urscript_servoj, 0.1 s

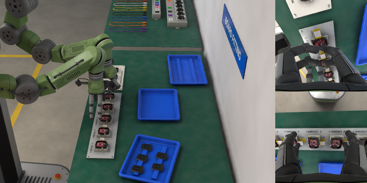R joints -29 -14 67 60 113 153 49, 441 -12 866, 1 -5 -100, -8 100 -5, 126, tips 18 -74 147, 18 74 147, -18 74 147, -18 -74 147. L joints -10 -26 74 63 128 137 -52, 467 133 854, 7 -1 -100, 98 -18 7, 0, tips 0 0 147, 18 -11 108, -18 -11 108, -18 12 108. Torso joints 678. Base. Camera 776 -1388 1883, -9 83 -55, 99 11 0
servoj([-0.5058, -0.2475, 1.1766, 1.0528, 1.9668, 2.6658, 0.8527]) # right
rq_move(0) # right
set_thumb([0.018, -0.074, 0.147]) # right
set_index([0.018, 0.074, 0.147]) # right
set_middle([-0.018, 0.074, 0.147]) # right
set_ring([-0.018, -0.074, 0.147]) # right
servoj([-0.1666, -0.4525, 1.2964, 1.1001, 2.2405, 2.3889, -0.9140]) # left
rq_move(255) # left
set_thumb([0.000, 0.000, 0.147]) # left
set_index([0.018, -0.011, 0.108]) # left
set_middle([-0.018, -0.011, 0.108]) # left
set_ring([-0.018, 0.012, 0.108]) # left
set_torso([0.678])
set_base([0.000, 0.000, 0.0000])

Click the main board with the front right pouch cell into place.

servoj([-0.5043, -0.2496, 1.1794, 1.0526, 1.9656, 2.6672, 0.8502]) # right
servoj([-0.1676, -0.4537, 1.2548, 1.1247, 2.2715, 2.3440, -0.8882]) # left
set_thumb([0.000, 0.000, 0.146]) # left
set_base([0.000, 0.000, -0.0002])
